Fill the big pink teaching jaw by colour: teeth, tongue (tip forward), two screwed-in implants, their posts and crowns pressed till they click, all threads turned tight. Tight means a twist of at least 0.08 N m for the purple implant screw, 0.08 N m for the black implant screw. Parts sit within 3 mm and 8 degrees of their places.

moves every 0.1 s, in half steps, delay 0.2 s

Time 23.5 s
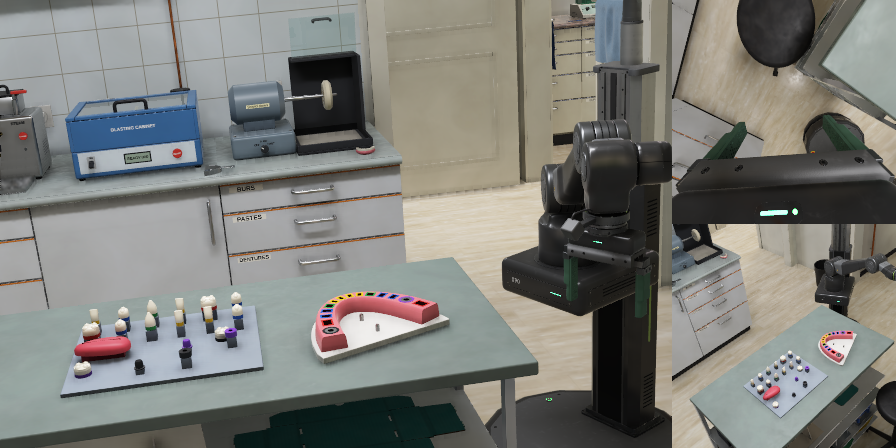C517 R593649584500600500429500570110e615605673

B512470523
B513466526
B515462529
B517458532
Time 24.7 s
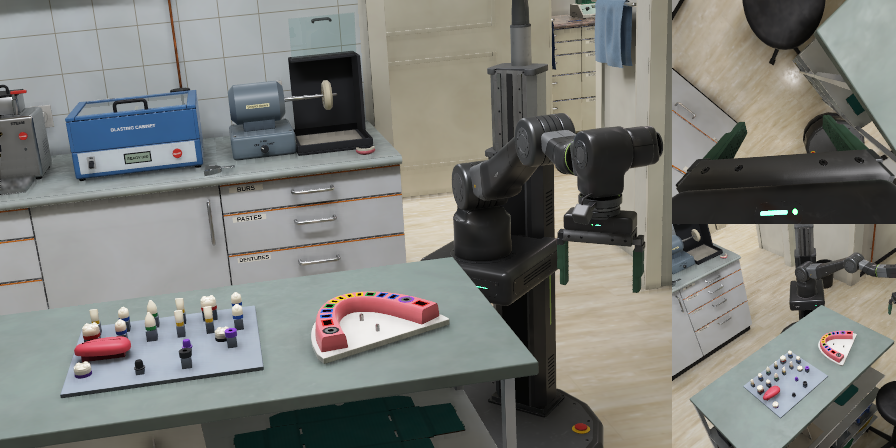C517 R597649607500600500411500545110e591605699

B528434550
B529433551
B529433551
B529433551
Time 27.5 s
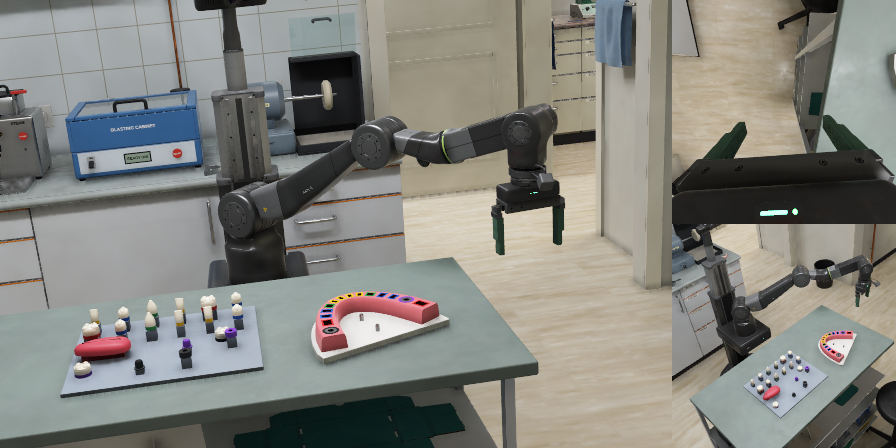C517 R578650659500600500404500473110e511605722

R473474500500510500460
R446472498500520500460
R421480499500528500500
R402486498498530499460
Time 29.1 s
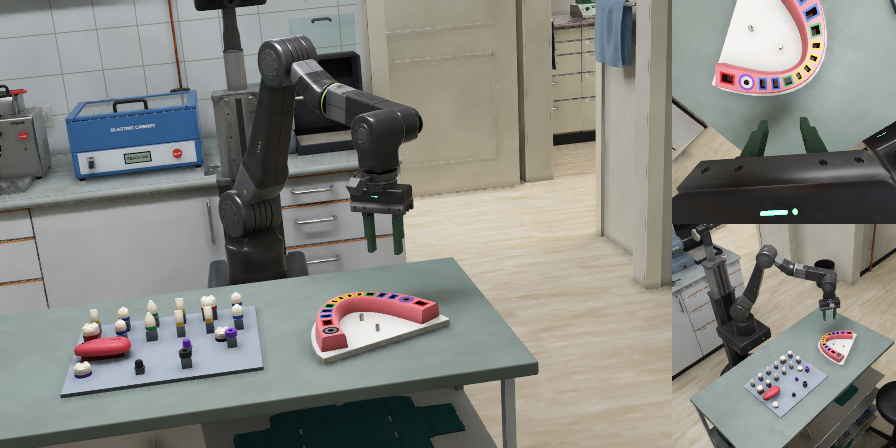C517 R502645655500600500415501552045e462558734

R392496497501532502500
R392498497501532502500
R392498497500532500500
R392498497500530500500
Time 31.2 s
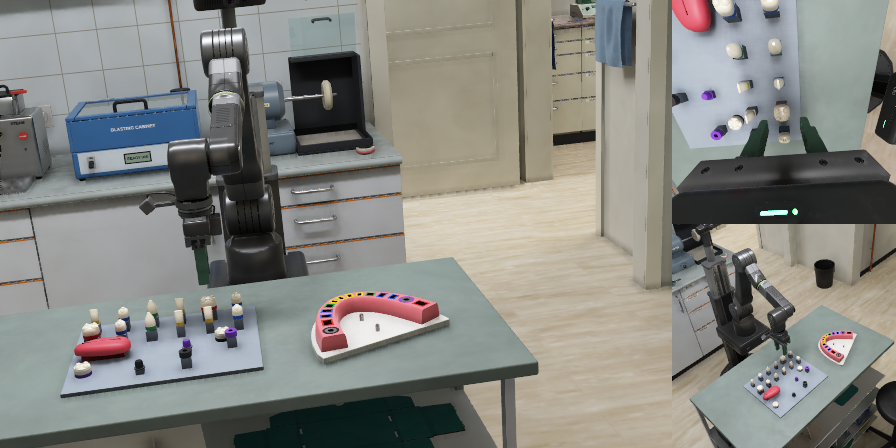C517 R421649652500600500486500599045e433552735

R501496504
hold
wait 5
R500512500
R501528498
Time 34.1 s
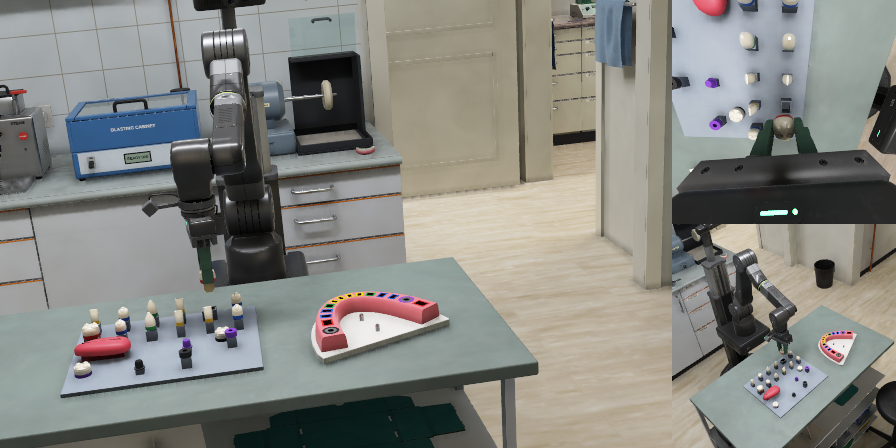C517 R425647649500600500465500594028e434553734

R593496447500438500500
R596498445500438500500
R596498445498438499500
R594498445499438498500
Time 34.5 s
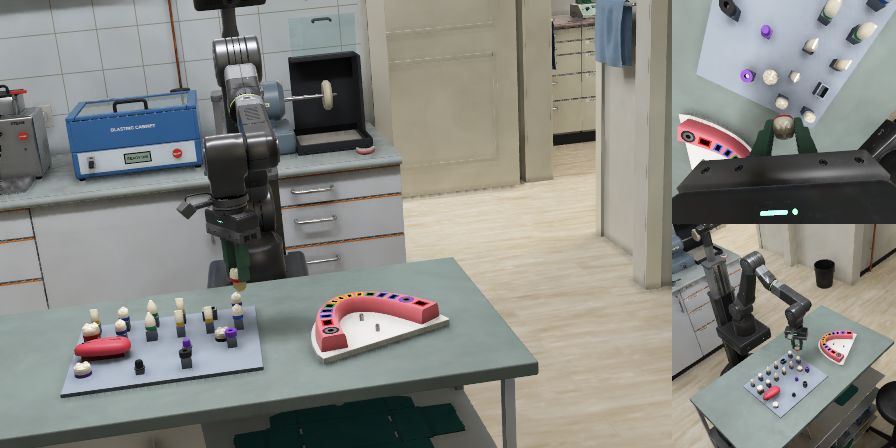C517 R444646637499600500426499568028e442558725

R594500445501438498500
R594502445500438500500
R586506449498438499500
R574512455499442498500
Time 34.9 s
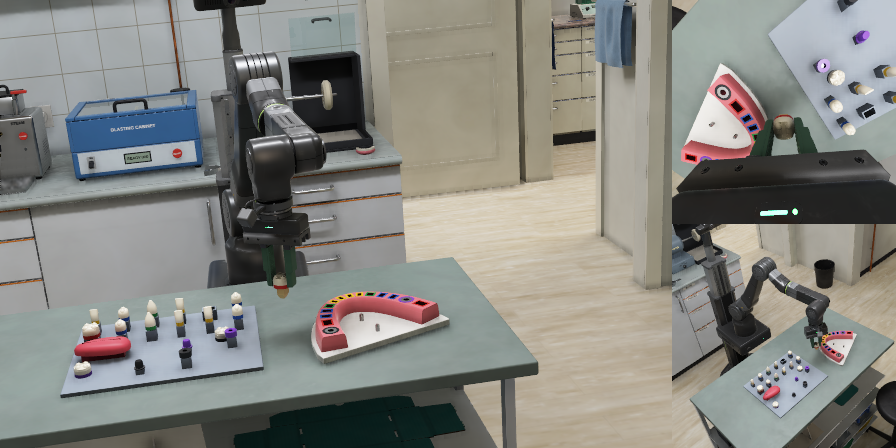C517 R466646624499600500403499526028e452567713

R555522469501452498500
R535528479500464500500
R517524491498480499500
R507518498
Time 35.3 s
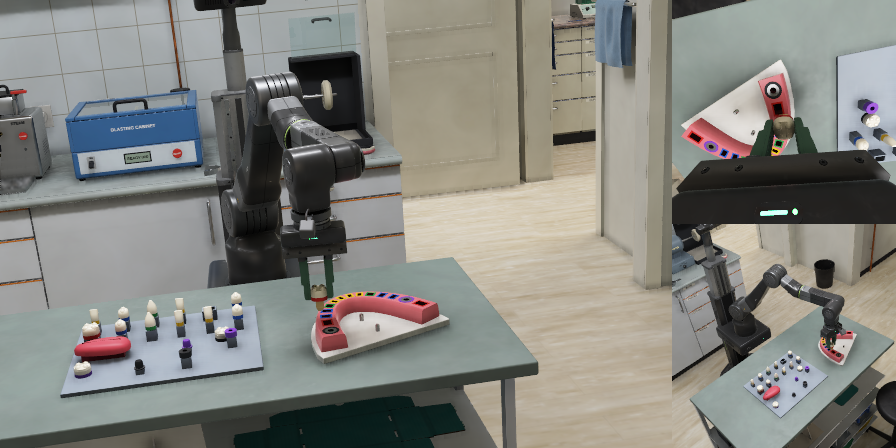C517 R479651616500600501401500489028e459576705

hold
R498502501500500500500
hold
hold
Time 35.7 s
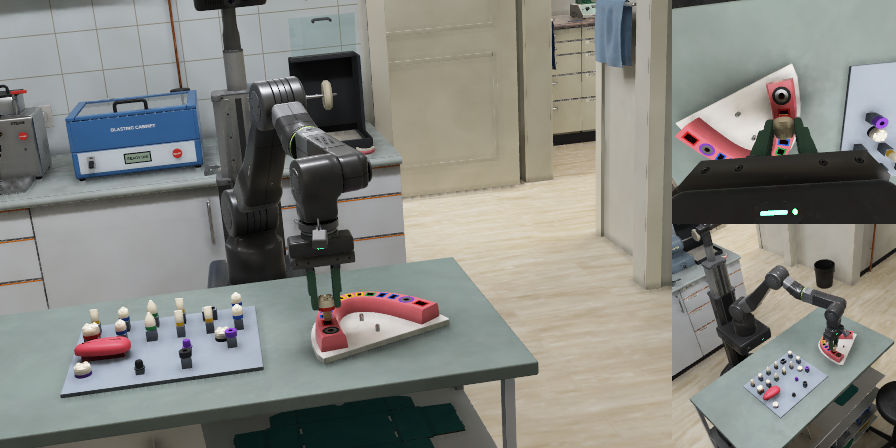C517 R480654616500600500401500486028e460577705

hold
hold
hold
R498498501
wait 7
R499500502
R499504502
R499506502
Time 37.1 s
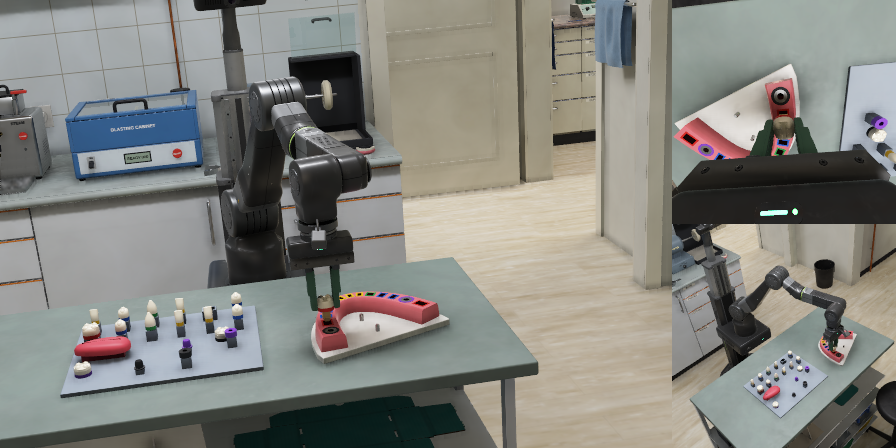C517 R479654616500600500401500486028e460577705

R499506502
R499508502
R498508501
R498508501
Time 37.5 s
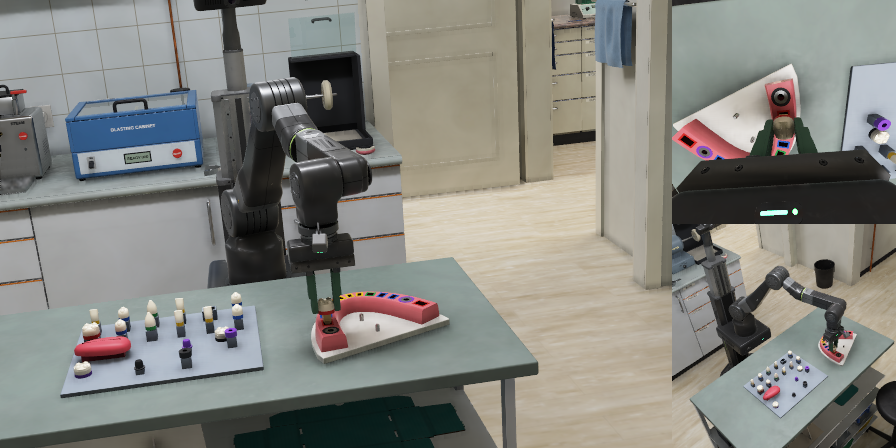C517 R480656616500600500401500486028e460577704

R499508502
R499508502
R498508501
R498508501
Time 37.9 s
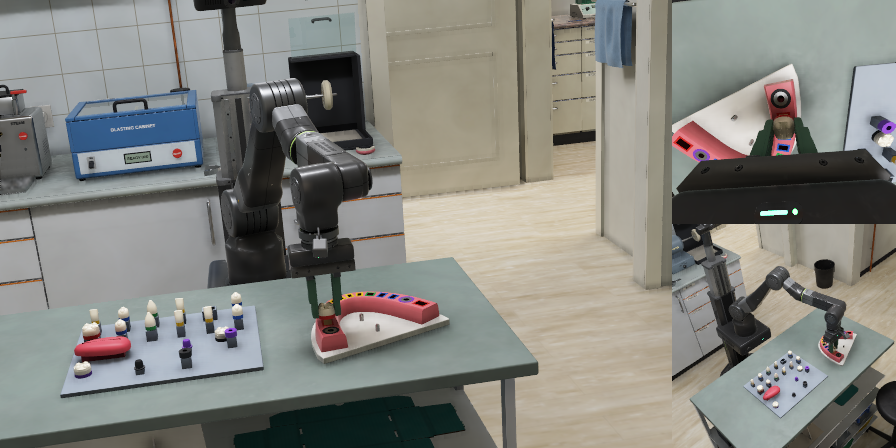C517 R480658616500600500401500486028e460578704

R499508502
R499508502
hold
R498502501
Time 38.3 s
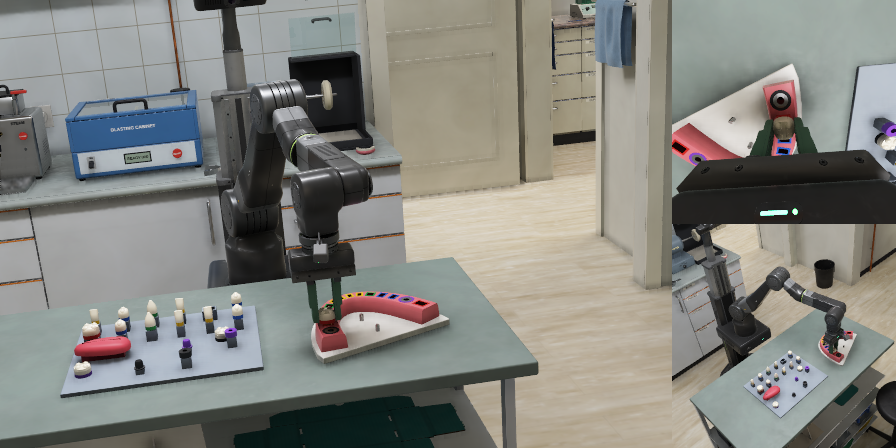C517 R480660616500600500401500486028e461578704

R498500501500500500510
hold
hold
hold
hold
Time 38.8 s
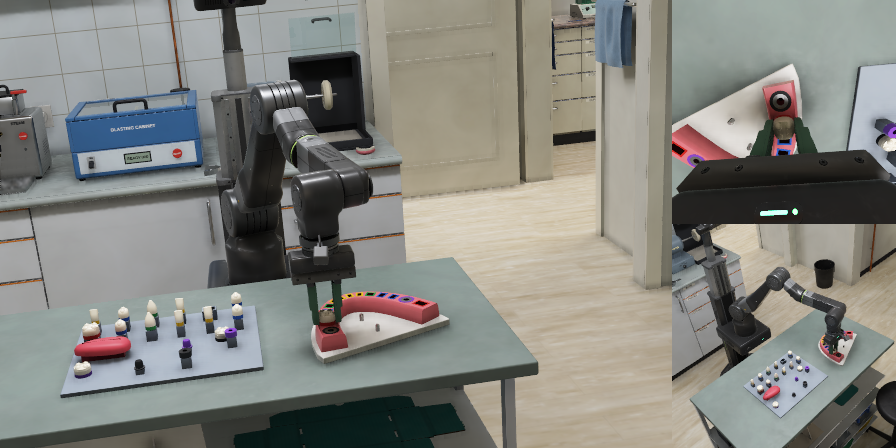C517 R480661616500600500401500486028e461578703

hold
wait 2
R499482504
R499466504
R499452502500502500500
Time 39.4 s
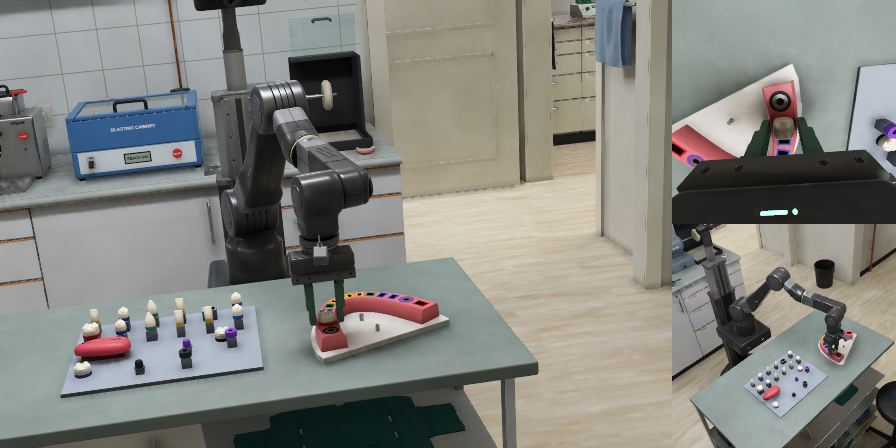C517 R479660616500600500401500486038e460578704

R494448505500506500500
R475458513500518500500
R456472522500532500500
R443484529500548500500
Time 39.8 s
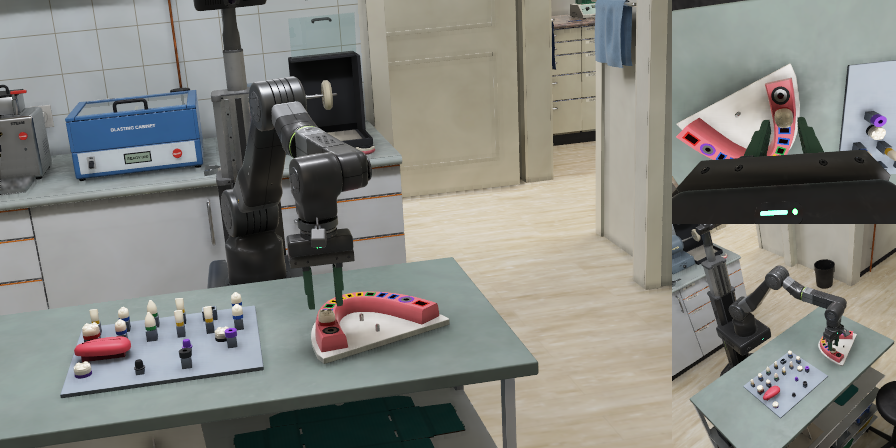C517 R479651616500600500401500490038e459575706

R438490533498560499500
R436496533500566500500
R436498533500566500500
R438498533500566500500
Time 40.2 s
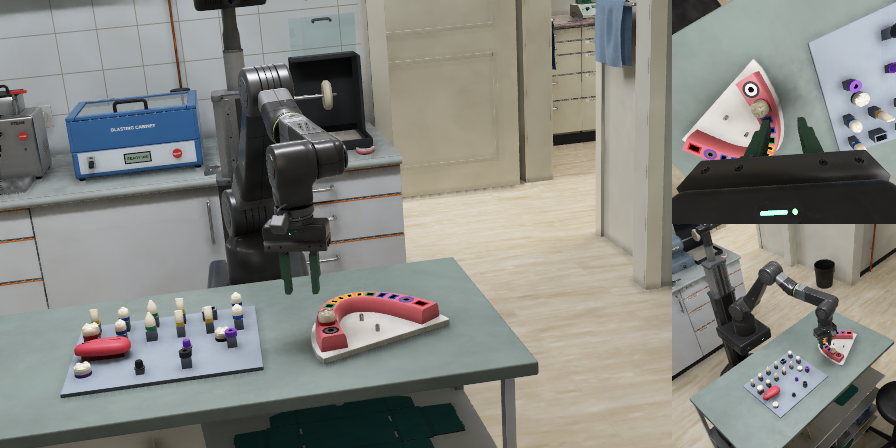C517 R466648623500600499404500529038e452567713

R438498533500566500500
R438500533500566500500
R438502533500568500500
R440508532500566500500
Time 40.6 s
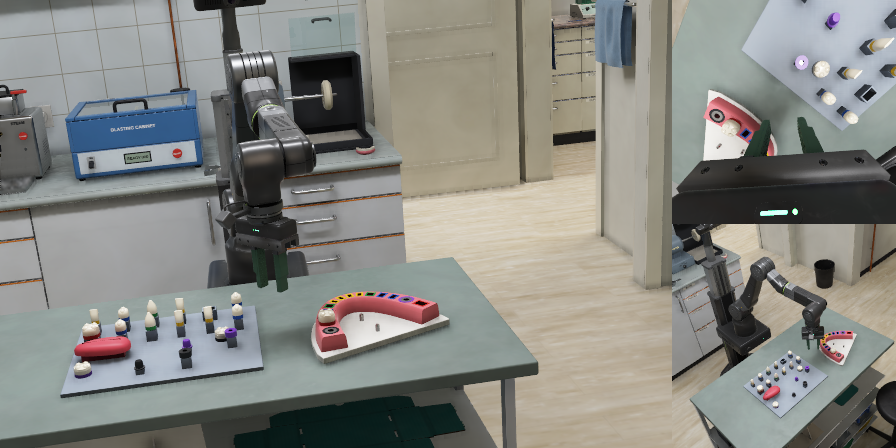C517 R452648629500600500430500572038e445562719

R443514529500564500500
R455518524502552501500
R470522518502538501500
R484522510499520502500
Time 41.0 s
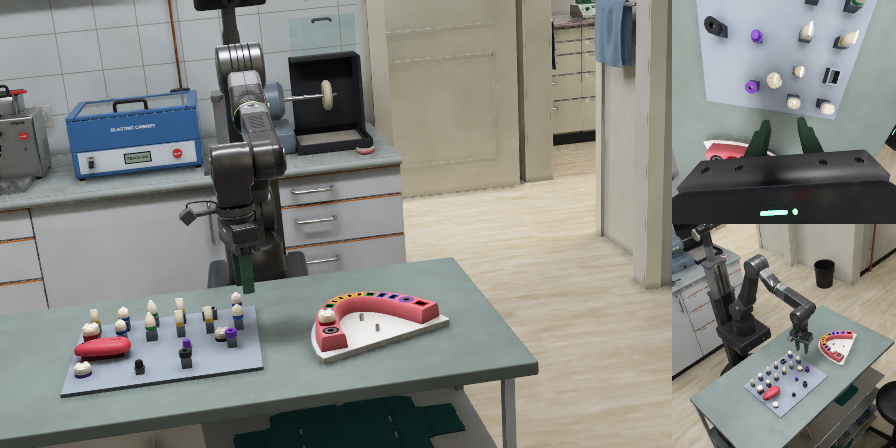C517 R440650636500600500473500596038e440559723

R494516505499506502500
R499508504500502500500
R499502502
hold
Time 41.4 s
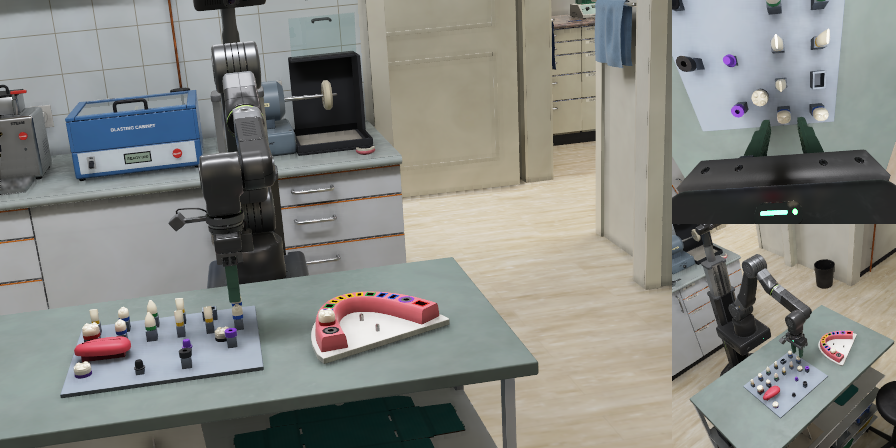C517 R437655637500600500486500599038e439559722

hold
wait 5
R502510501
R502524501
R501534502
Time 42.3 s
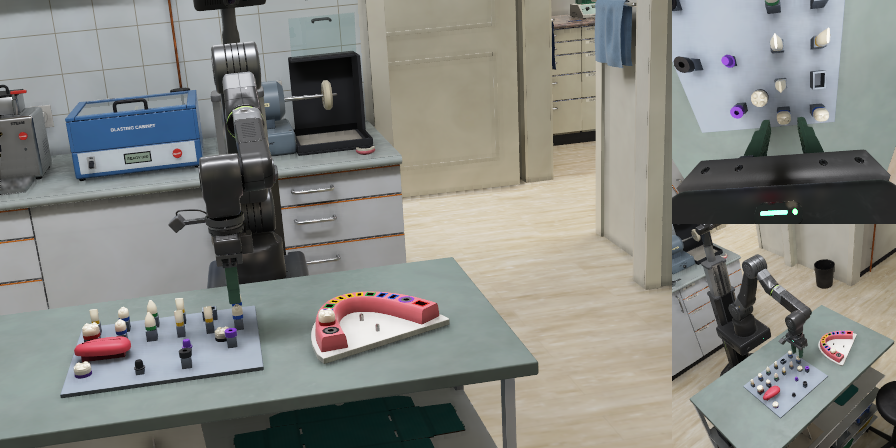C517 R437655637500600500486500599038e439559722

R501534502
R499526502
R499516502500500500462
R499506502
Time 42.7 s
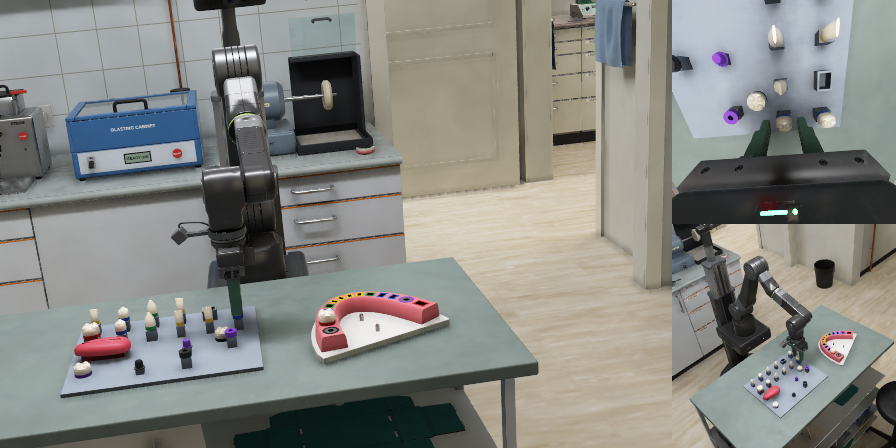C517 R437662637500600500486500599038e440561719

hold
hold
hold
R499500502
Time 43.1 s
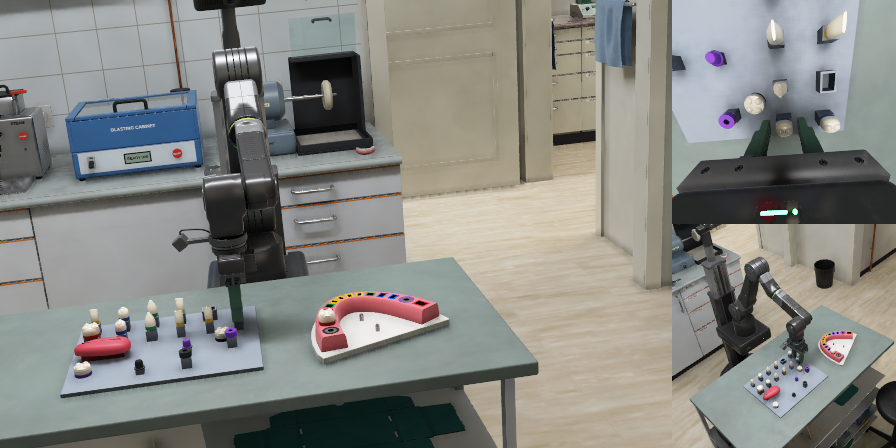C517 R437664637500600500486500599026e440561719

R499496502
R499484502
R501466502
R501448502500496500500
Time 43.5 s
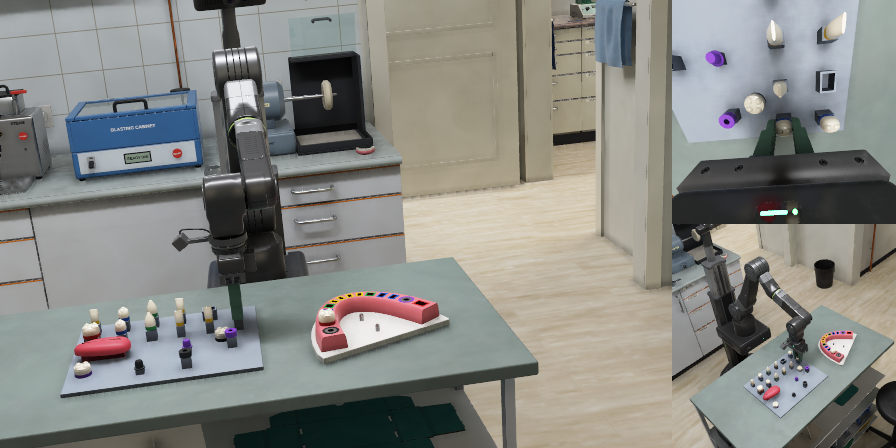C517 R437663637500600500486500599022e440561719

R506438500500488500500
R516436494500472500500
R530442492500458500500
R543454488500446500500
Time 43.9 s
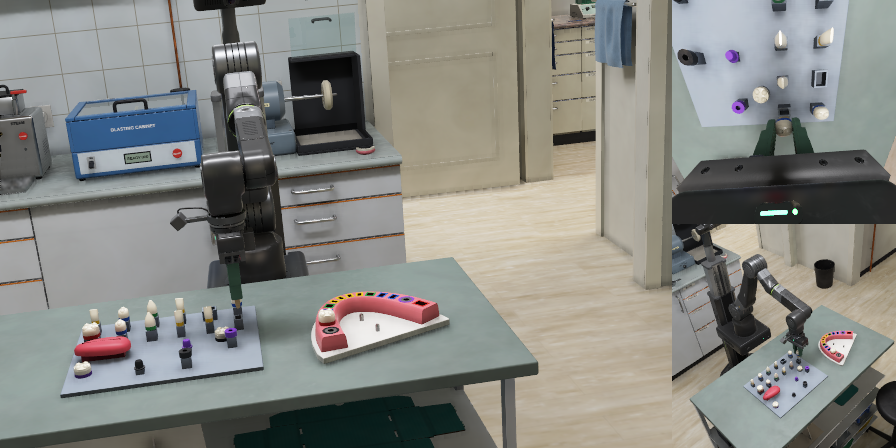C517 R439650637500600500475500597022e440559723

R553466483500440500500
R560478481500436500500
R562488481500436500500
R562494481499438498500
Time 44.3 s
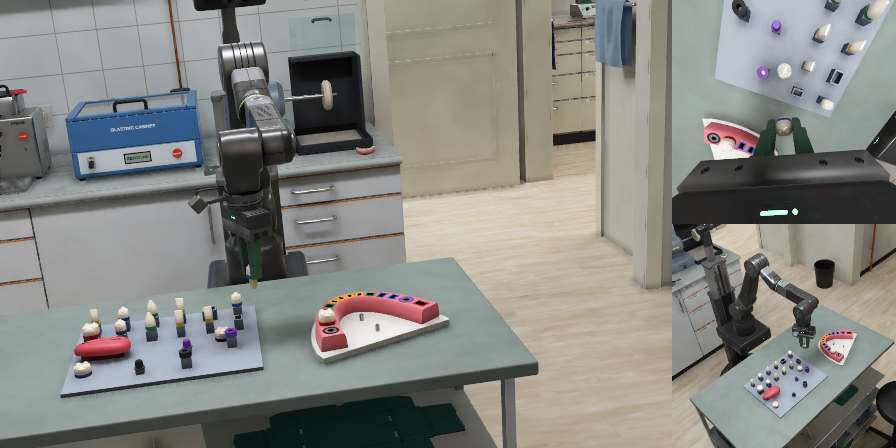C517 R450642633499600500436499577022e444560722

R565498480499438498500
R565500480500436500500
R565502480500438500500
R563504479500442500500
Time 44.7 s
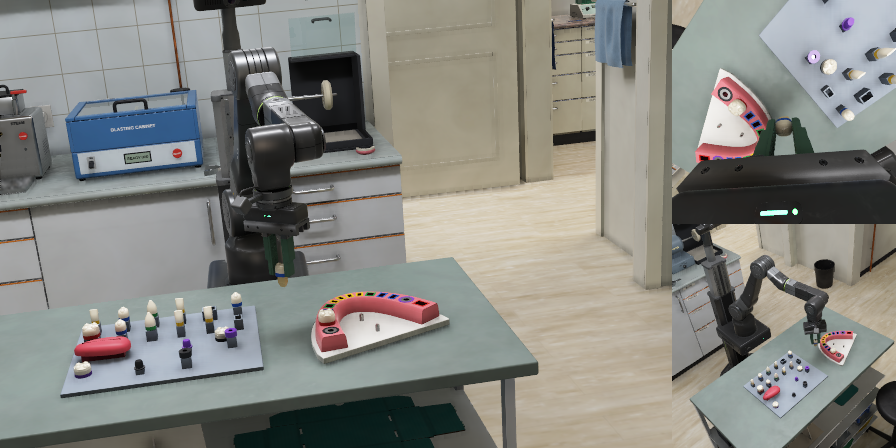C517 R464642628500600500407500538022e451564718

R560508482500448500500
R548522485498464499500
R532534491499480498500
R514540496
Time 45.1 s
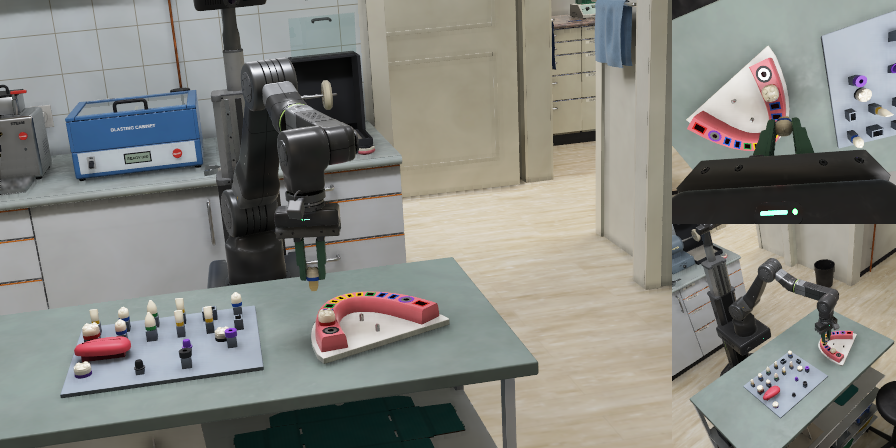C517 R477645624499600500400499501022e457569713

R502540501500498500500
R499530502
R499520502
hold
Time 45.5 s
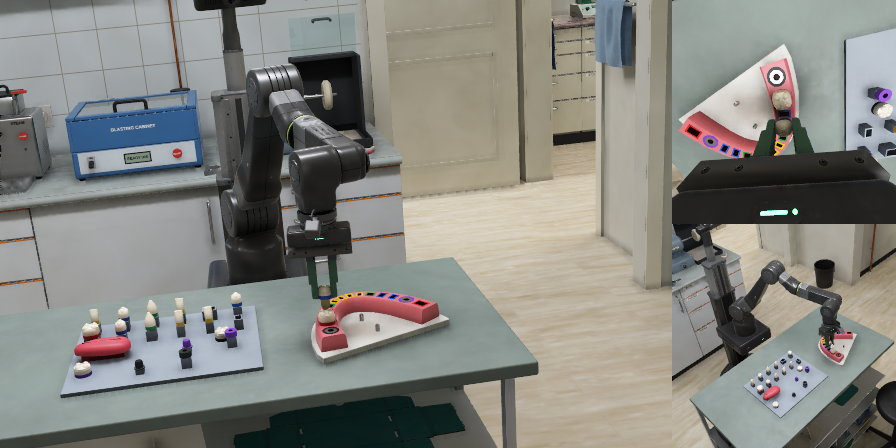C517 R479653623500600500400500497022e459571711

hold
hold
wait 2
R498498501
hold
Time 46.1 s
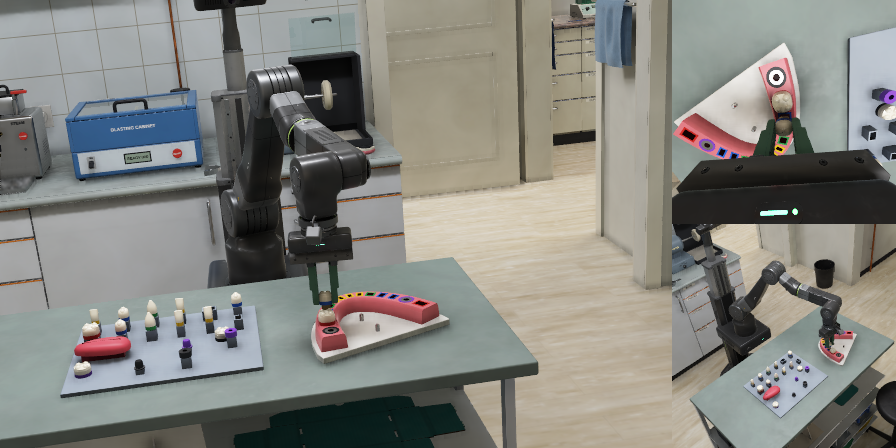C517 R479654623500600500400500497022e459572710

R497498503
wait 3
R498500499
R498502499
R499506502
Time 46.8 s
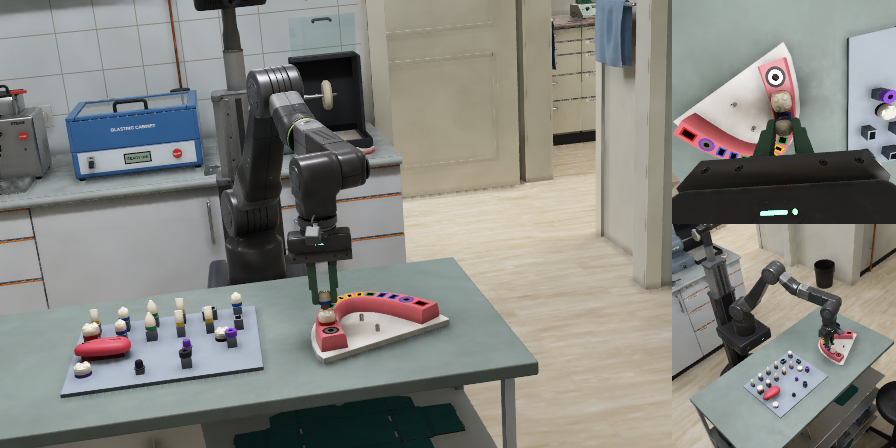C517 R479654623500600500400500497022e459571710

R499508502
R499508502
R498508501
R499508502
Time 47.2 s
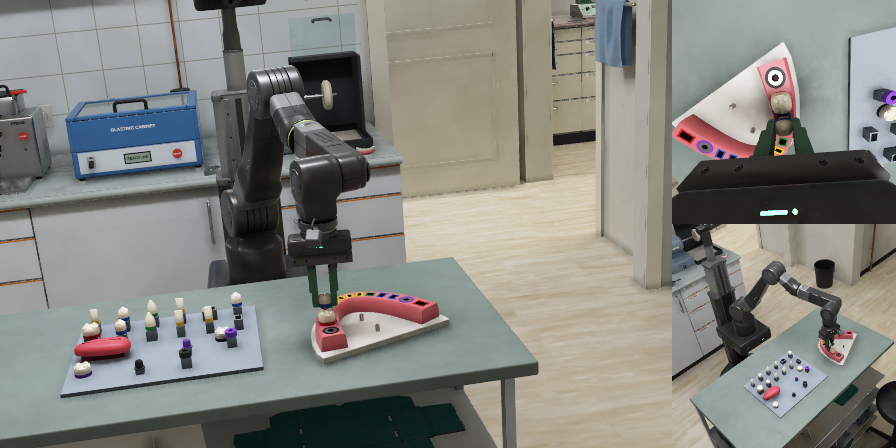C517 R479656623500600500400500497022e459572710

R499510502
R499510502
R499510502
R499508502
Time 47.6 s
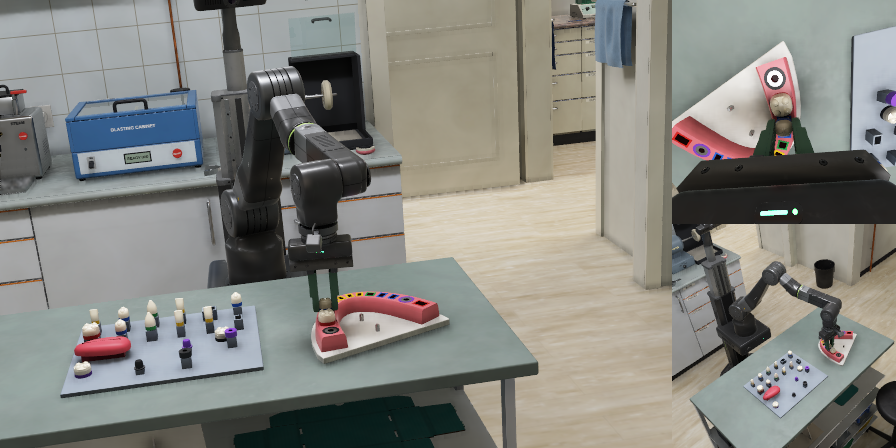C517 R479659623500600500400500497022e459572709

R499508502
hold
R499502502500500500510
hold
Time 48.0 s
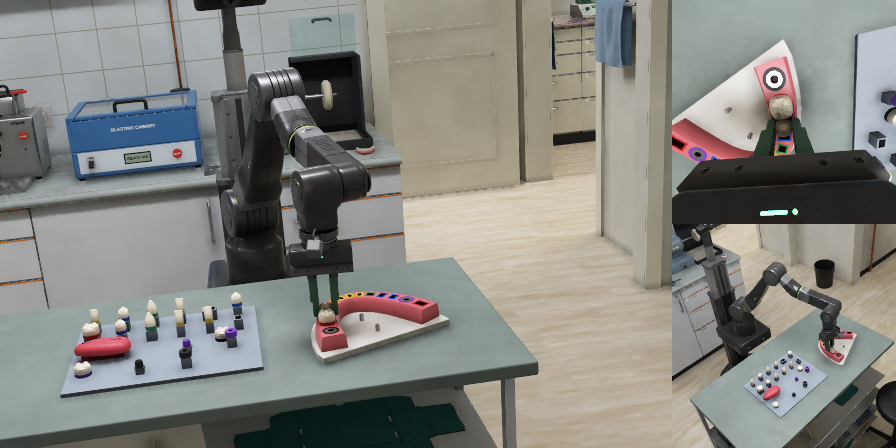C517 R479661623500600500400500497022e460573709

hold
hold
R498498501
hold
